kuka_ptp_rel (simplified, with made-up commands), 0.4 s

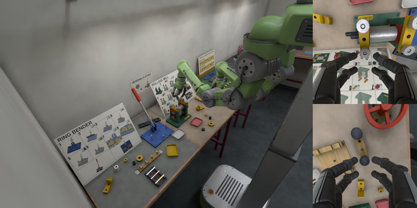R joints 13 -12 24 98 56 -142 -121, 411 -271 95, 0 1 -100, -96 27 0, 30, tips 18 -23 146, 18 23 146, -18 22 146, -18 -22 147. L joints -19 12 36 64 131 129 57, 577 35 177, 16 -1 -99, 9 100 1, 34, tips 19 25 147, 18 -25 147, -18 -24 146, -18 24 146. Torso joints 830. Base. Camera -63 849 841, 61 -55 -58, -71 -71 -7

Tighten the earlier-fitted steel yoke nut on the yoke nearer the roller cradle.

R: GRIP(29.3)
L: PTP_REL {A1 0.04, A2 0.21, A3 -1.67, A4 -0.04, A5 1.55, A6 -2.39, A7 1.65}
L: GRIP(33.3)
